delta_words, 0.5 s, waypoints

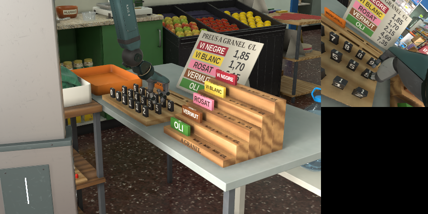R -15 543 1665, -2 99 15, 89 -5 46, 10, tips 15 30 125, 15 65 125, 6 44 74. Base. Camera 1398, 0 33 95, 100 1 0

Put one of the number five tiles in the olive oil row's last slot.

R down 15 tipaway 0 close 10t500508500i501492500m501500500 B500500500
